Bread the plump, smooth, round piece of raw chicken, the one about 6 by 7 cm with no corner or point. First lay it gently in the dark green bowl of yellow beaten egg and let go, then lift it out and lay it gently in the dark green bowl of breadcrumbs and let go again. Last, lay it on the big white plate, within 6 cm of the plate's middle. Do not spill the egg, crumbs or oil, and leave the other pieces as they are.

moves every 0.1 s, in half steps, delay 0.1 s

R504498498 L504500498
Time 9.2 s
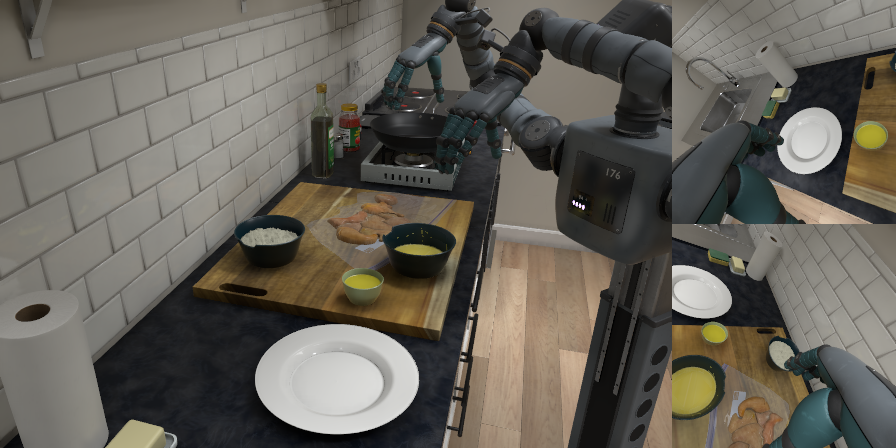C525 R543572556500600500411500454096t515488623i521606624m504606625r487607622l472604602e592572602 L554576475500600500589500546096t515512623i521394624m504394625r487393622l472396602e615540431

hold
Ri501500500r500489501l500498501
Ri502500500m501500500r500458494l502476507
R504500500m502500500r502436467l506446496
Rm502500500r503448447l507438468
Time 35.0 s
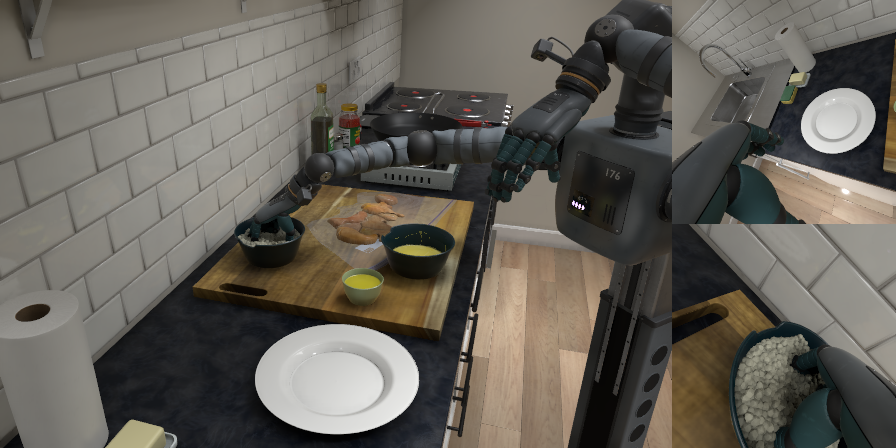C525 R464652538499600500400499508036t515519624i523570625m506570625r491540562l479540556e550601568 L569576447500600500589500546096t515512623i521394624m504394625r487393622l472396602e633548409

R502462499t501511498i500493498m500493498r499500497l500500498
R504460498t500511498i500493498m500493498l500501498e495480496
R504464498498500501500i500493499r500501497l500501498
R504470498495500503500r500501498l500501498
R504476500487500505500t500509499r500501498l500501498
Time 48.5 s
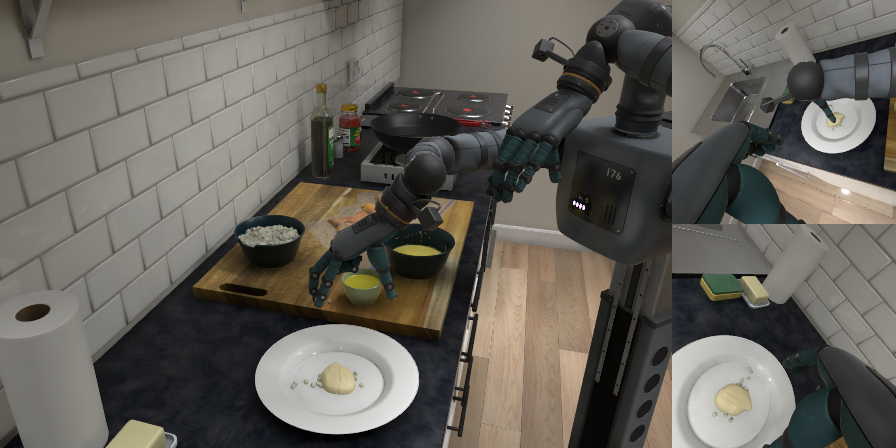C525 R507623445499600500401499487096t515488623i524606624m506607625r491540566l479539560e548589514 L569576446500600500589500546096t515512623i521394624m504394625r487393622l472396602e633547409

hold
hold
hold
hold
hold
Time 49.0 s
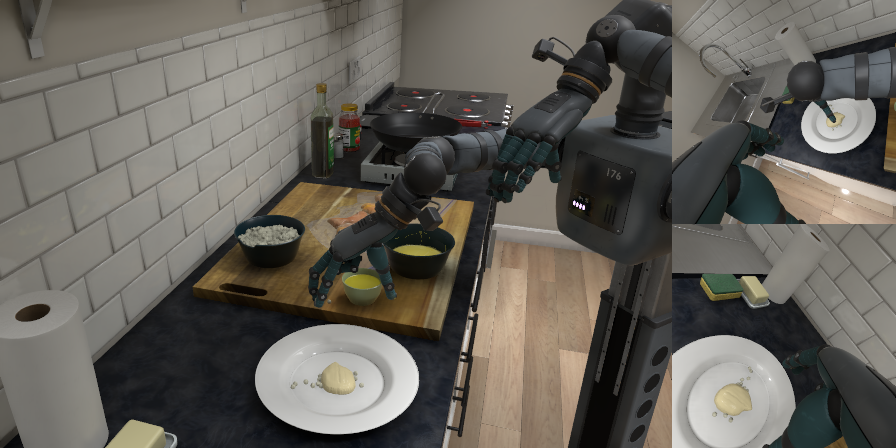C525 R507623446499600500401499487096t515488623i524606624m506607625r491540566l479539560e548589514 L569576446500600500589500546096t515512623i521394624m504394625r487393622l472396602e633547409

hold
hold
hold
hold
hold
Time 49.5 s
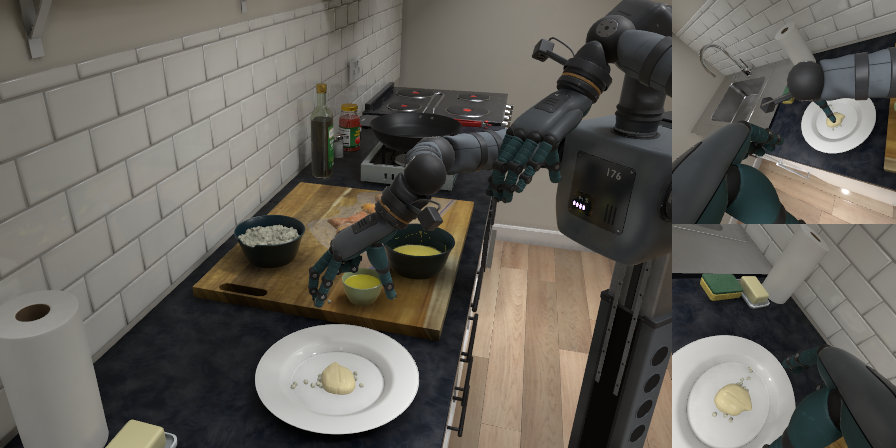C525 R507623446499600500401499487096t515488623i524606624m506607625r491540566l479539560e548589514 L569576446500600500589500546096t515512623i521394624m504394625r487393622l472396602e633547409

done
